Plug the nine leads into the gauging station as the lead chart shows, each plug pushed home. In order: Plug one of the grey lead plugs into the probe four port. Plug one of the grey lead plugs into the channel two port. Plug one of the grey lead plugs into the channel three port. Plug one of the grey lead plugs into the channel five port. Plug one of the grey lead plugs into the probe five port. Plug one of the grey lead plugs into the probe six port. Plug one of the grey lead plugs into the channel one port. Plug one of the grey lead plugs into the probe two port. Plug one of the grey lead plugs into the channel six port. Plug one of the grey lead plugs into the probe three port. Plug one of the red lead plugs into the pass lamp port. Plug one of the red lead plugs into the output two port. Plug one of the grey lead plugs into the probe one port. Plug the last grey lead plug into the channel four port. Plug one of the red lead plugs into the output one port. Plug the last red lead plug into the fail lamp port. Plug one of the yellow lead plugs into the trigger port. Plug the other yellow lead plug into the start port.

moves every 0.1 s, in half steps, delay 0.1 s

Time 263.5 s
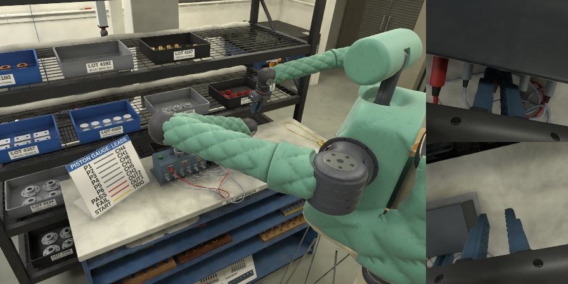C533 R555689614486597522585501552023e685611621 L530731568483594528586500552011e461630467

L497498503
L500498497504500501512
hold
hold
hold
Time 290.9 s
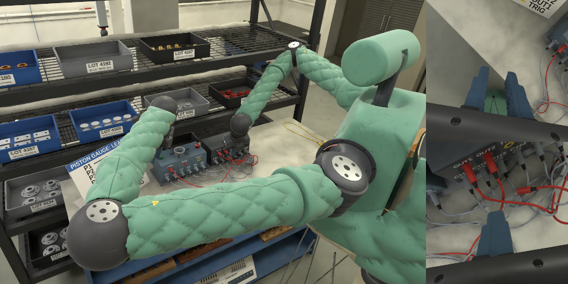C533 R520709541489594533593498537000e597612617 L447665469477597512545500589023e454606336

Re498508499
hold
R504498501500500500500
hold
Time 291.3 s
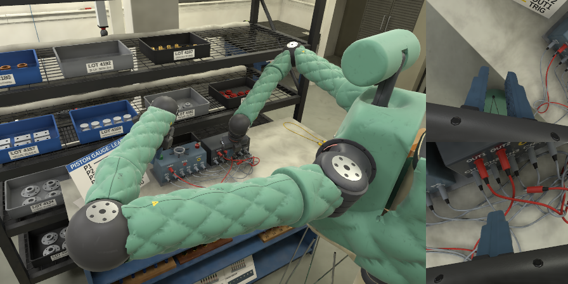C533 R520709541488594532593499538000e598613617 L448665469477597512545500589023e454606336

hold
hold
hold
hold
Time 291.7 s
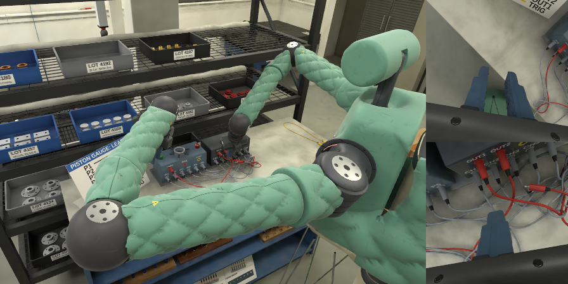C533 R519709541488594532593499538000e598612617 L447665469477597512545500589023e454606336

R512494507497492500524
R521492515496480499500
R532492524493464496500
R540494527489450494500
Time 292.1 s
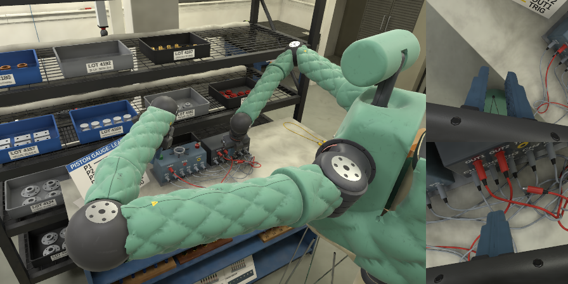C533 R522708543486595529589499546019e606611619 L447665469477597512545500589023e453606336

R543496530488438493500
R543498530488428490500e594486521
R541502529489426485500
R537506528490426484500
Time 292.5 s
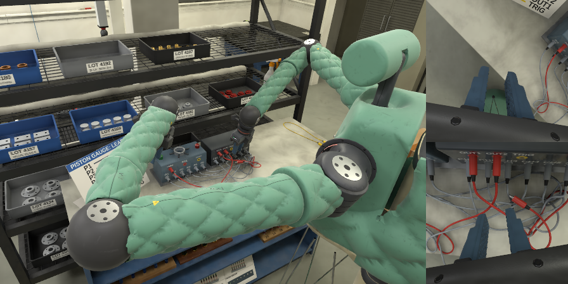C533 R529708548482597516564500577024e622609623 L448664469477597512545500589023e454606336

R537516528493428484500
R535524524494434485500e529498503
R527532517497444487500
R517534511498456490500
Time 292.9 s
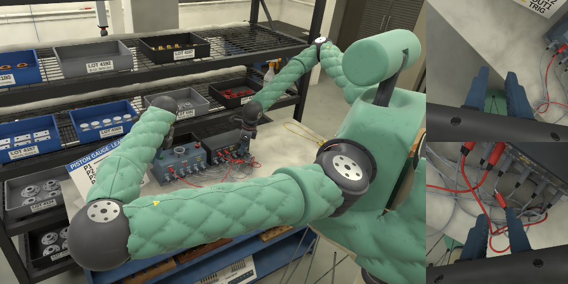C533 R536712554488599503519500598024e633608625 L447665469477597512545500589023e454606336

R511534506499472494500
R506528502500488497500
R503516500
hold
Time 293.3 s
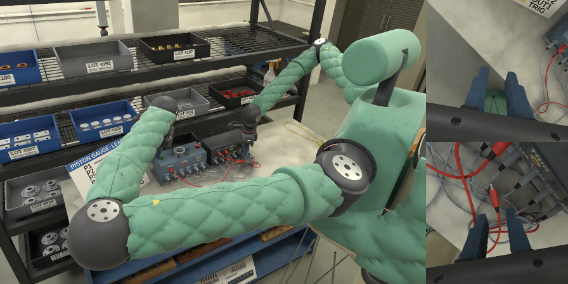C533 R538719556493600499498500600024e633610625 L447665469477597512545500589023e454606336

hold
hold
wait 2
R504498501
R506498502
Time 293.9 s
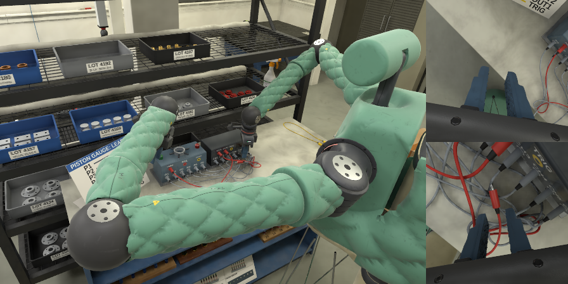C533 R538719556493600499498500600024e633611625 L448665469477597512545500589023e454606336

hold
hold
hold
R496510499501500508495
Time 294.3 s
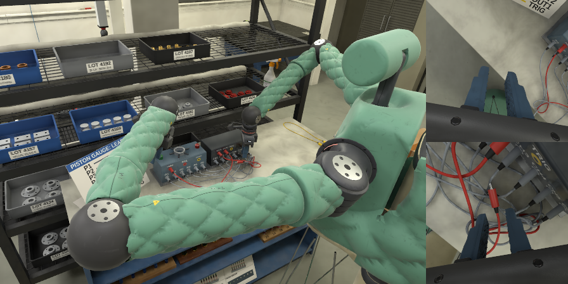C533 R539719556493600499498500600024e633611625 L448665469477597512545500589023e454606336

R490526497500500516500
R488538495501500521500
R490538497501500521500
R491532498499500517500e502532501
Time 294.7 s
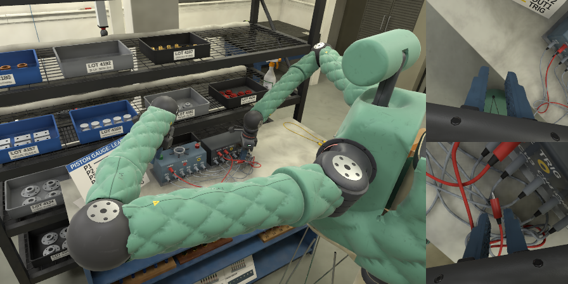C533 R536725555482598500498500600019e635615626 L447665469477597512545500589023e454606336

R494524501500500513500e497520500
R497514500
R500508500
hold
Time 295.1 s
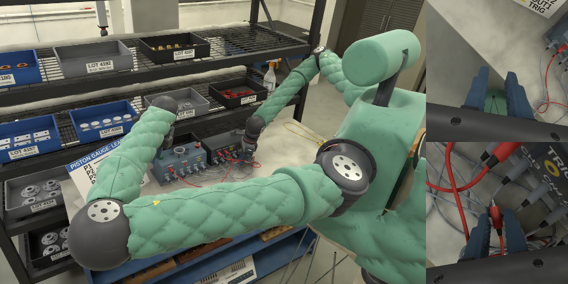C533 R535730555476597500498500600019e636619626 L448665469477597512545500589023e454606336

R501498498
R501498498500500500481
R503498500
R503498500
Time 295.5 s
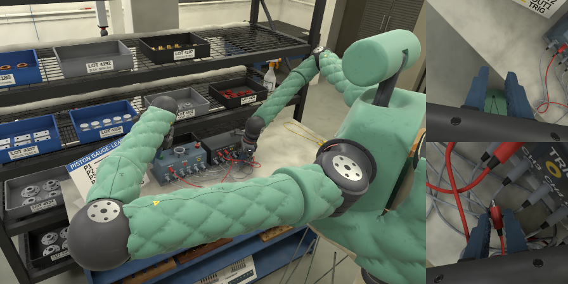C533 R535730555476597500498499600019e635620626 L448665469477597512545500589023e454606336

hold
hold
hold
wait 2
R510480500499502502500
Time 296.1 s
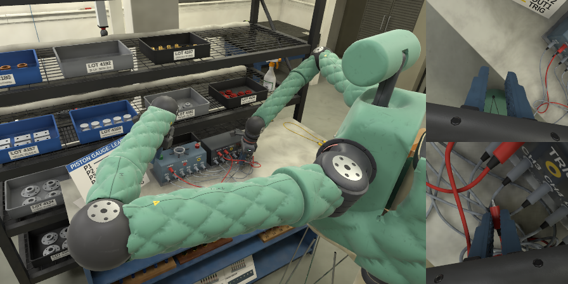C533 R535730555476597500498499600011e635620626 L448665469477597512545500589023e454606336

R514460501499506502500
R515432497499516504500
R510418490499530507500
R495420481501548511500e491482498
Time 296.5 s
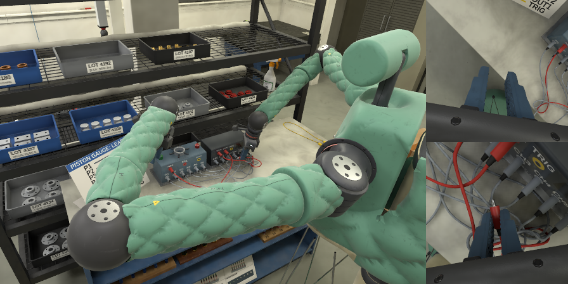C533 R537721555473596501506500600011e640617626 L448665469477597512545500589023e454606336

R480438471503560513500
R461458463507566514500
R445474460507568514500
R433490458505564509500e360518478
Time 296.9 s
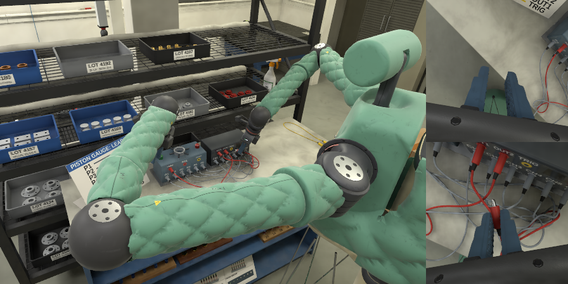C533 R531710549469594516546500589011e634616626 L448664469477597512545500589023e454606336

R429496457502560504500e353518467
R422502459502552501500e357518463
R418504461502544501500e368522456 Le494494513
R414516463502534501500e381524456
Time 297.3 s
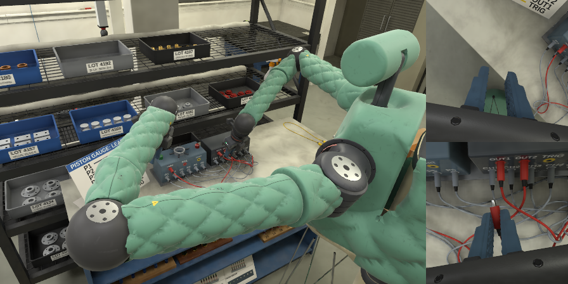C533 R515709541476592530577500564011e606619620 L447664469477597512545500589023e454606336

R414526466499524502500
R416520470499514502500
R429520476
R446514481
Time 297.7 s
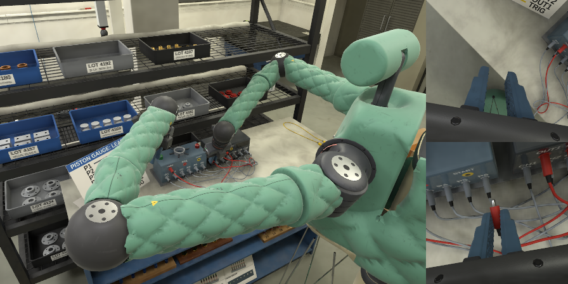C533 R496715534481592533586500551011e581625609 L447665469477597512545500589023e453606336

R465506489
R485500496
R498498499
R503498500
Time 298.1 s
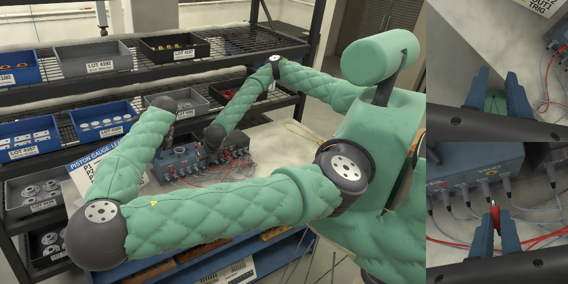C533 R491716532480592533586500551011e577626607 L448665469477597512545500589023e453605336

hold
hold
hold
hold
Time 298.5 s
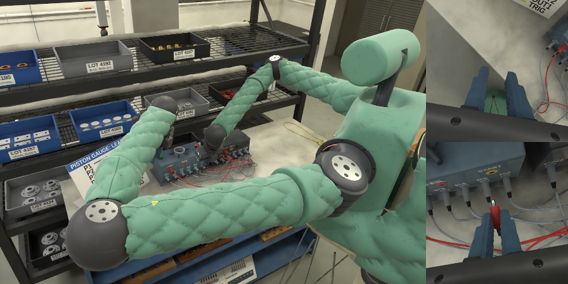C533 R491716532480592533586500551011e577626607 L447665469477597512545500589023e453606336

hold
hold
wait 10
R488500493
R473504486
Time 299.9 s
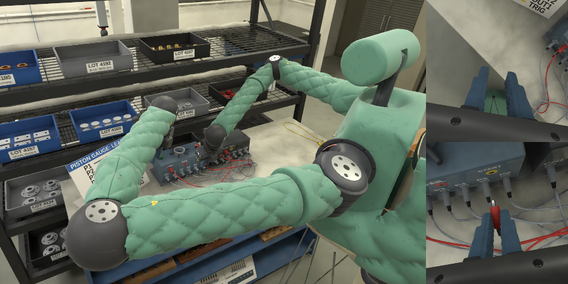C533 R491716532480592533586500551011e577626607 L447665469477597512545500589023e453606336

R457508480
R447510482
R444510490
R446510497
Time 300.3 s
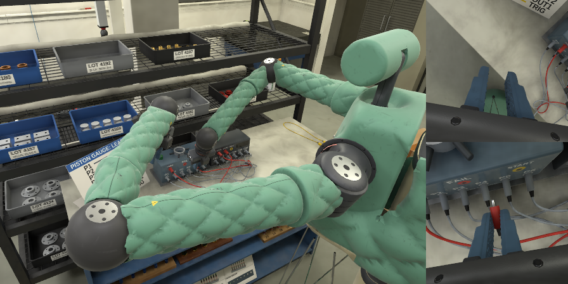C533 R479719528481592533586500551011e568628601 L447665469477597512545500589023e453606336

R456506503
R474504507
R488500505
hold
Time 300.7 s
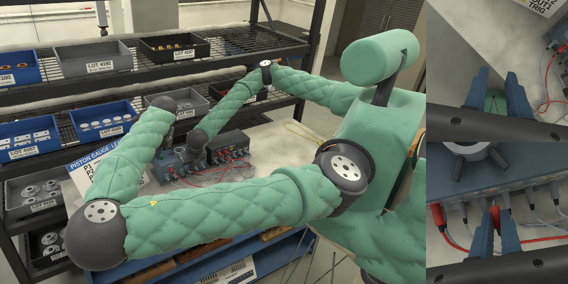C533 R473721529481592533586500551011e565629599 L447665469477597512545500589023e453605337

hold
hold
hold
hold
hold
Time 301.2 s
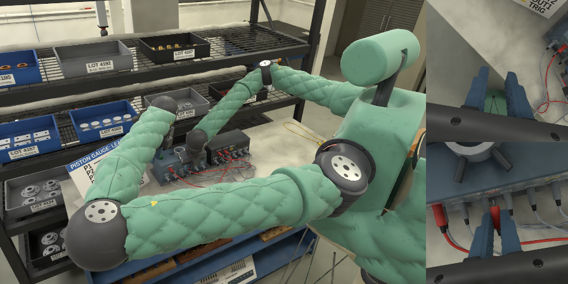C533 R472721529480592533586500551011e565630599 L447665469477597512545500589023e453605336

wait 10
R501496506
R500496510
R498498512
R497498510
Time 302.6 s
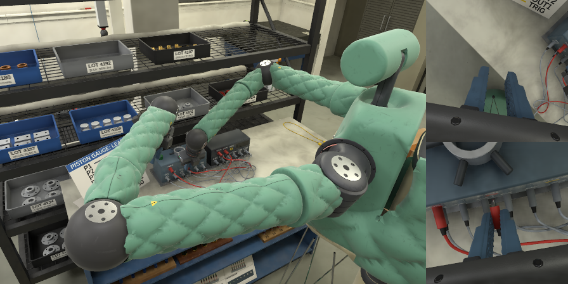C533 R472720530480592533586500551011e565629599 L447665469477597512545500589023e453605336

R497498510
R497496510
hold
hold
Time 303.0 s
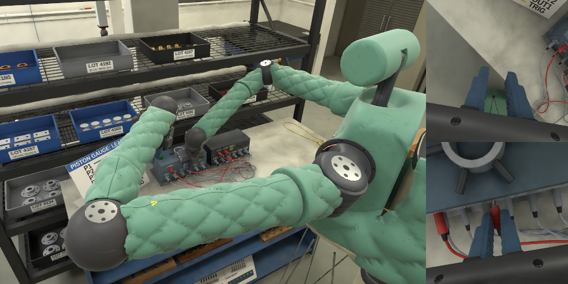C533 R471721532480593532586500551011e566629599 L447665469477597512545500589023e453605336

hold
hold
R497496510
R496496515
R493498518
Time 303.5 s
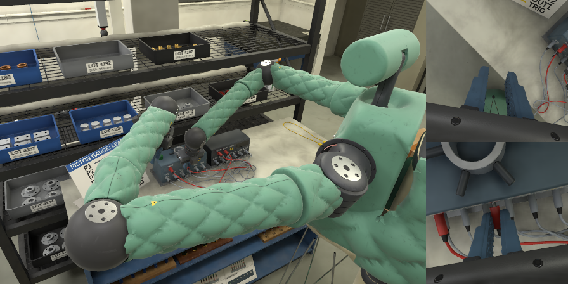C533 R471721532481593532586500551011e566629600 L447665469477597512545500589023e453605337

R491498521
R491498521
hold
hold
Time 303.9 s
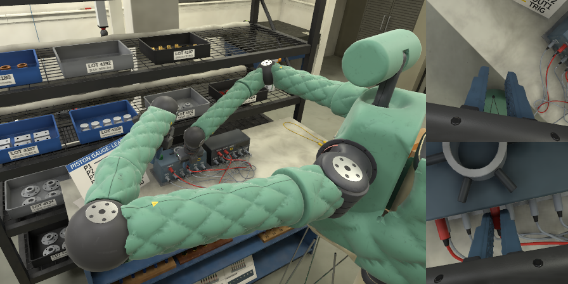C533 R470720533481593531586500551011e566630600 L448665468477597512545500589023e453605337

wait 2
R499498507
R503498503503500503513
R504498501
hold
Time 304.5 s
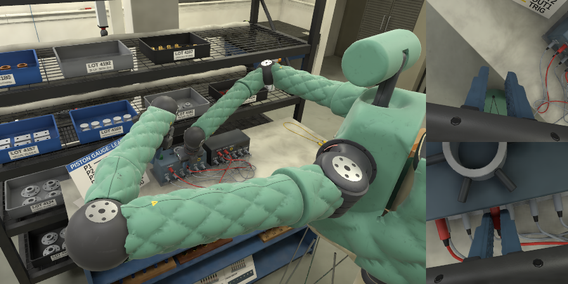C533 R470721533481593532586500551022e566630600 L447665469477597512545500589023e453605337

hold
hold
hold
hold
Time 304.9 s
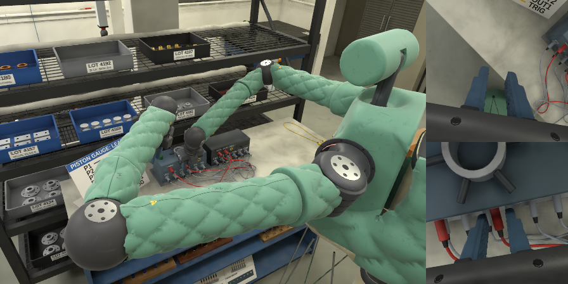C533 R470721533481593533586500551024e566629600 L447665469477597512545500589023e453605336

hold
hold
hold
R508480494
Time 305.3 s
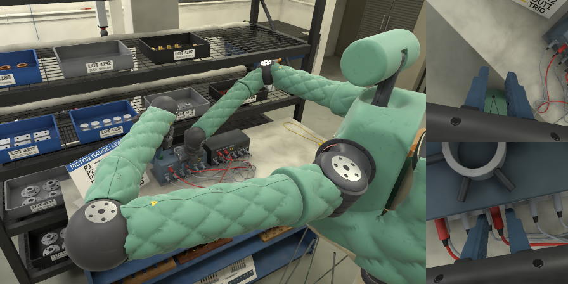C533 R470721533480592533586500551024e566629600 L447665469477597512545500589023e453605337

R516462490
R536448494500506500500
R557448506500514500515
R588460526498524499500e546482532
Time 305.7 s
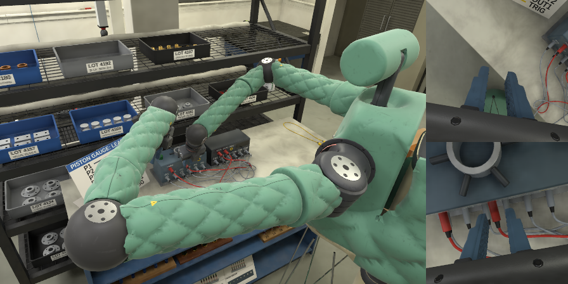C533 R473715532481592533586500550024e568626601 L447665469477597512545500589023e453605336

R608474542496532499500e567490542 Le495502509
R620486555496540499500
R620492555496544499500
R619492557494550498500
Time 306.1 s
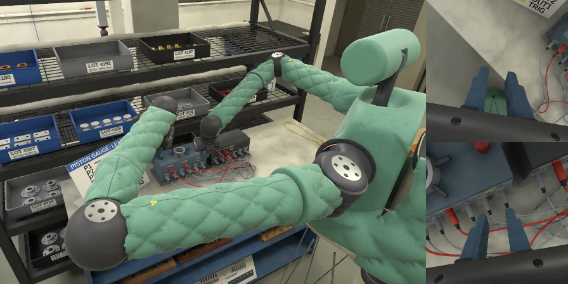C533 R493709539488593534595501531024e581623610 L448665469477597512545500589023e453605337

R616496554494552498500
R615498553494554498500
R613498552496554499500e597510533 Le495502509
R610498552496556499500e601506531
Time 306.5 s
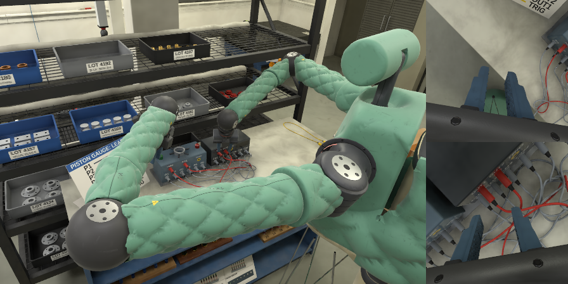C533 R516708550500595532600501496039e602625619 L447665469477597512545500589023e454605336

R607498552494558501500
R607498552494560501500
R606498551494560501500
R606500551496560502500
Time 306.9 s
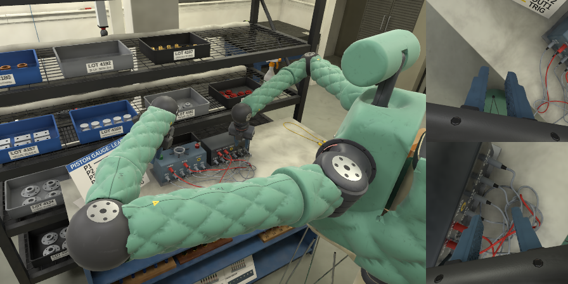C533 R541708562513596525588501452039e632627626 L448665469477597512545500589023e454606336

R606500551495560503500e630506506
R606500551495562503500e635502500
R603498548496560505500e636500492
R601500547496560505500
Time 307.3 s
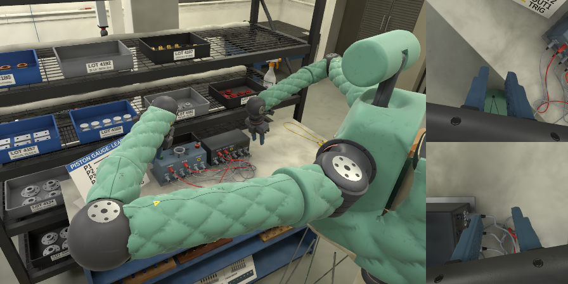C533 R559708571519597516564500423039e654628626 L448665469477597512545500589023e454606336

R601502547498560506500
R601502547499560504500
R603502548499560504500
R601502547499558504500
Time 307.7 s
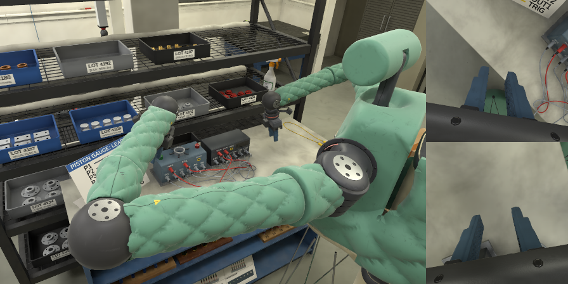C533 R580709581519598505526500403039e685629621 L448665469477597512545500589023e454606336

R604502550501560506500
R603504548501558506500
R601506547501556506500
R603508548502556504500
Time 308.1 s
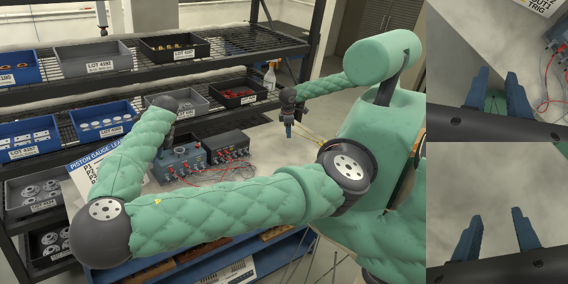C533 R601710591516599497484500401039e715628609 L448664469477597512545500589023e454606336

R604512550503554505500e603494422 L500498497
R607514549505552504500e597498420 Le495506509
R609516551505550504500e591498417
R607518549503546503500e578498421
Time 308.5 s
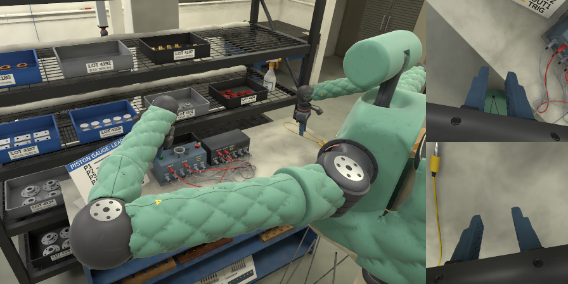C533 R623713602510599493447500415039e739626591 L448665469477597512545500589023e453606337

R610526552503544503500
R609528551503540503500
R601530547503534503500
R585534539504528501500e532498459
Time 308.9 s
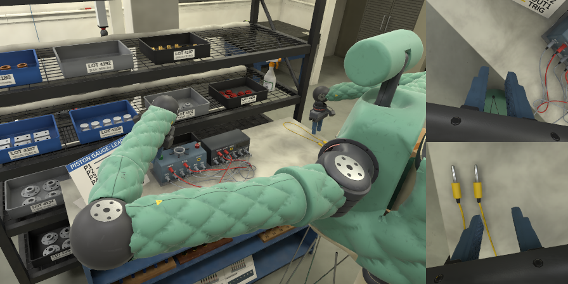C533 R648719614505600493422500438039e757624571 L448664469477597512545500589023e453606337

R565536531503520500500e522502474
R539532516503512500500e505504494
R518526507e496500507
R503514500
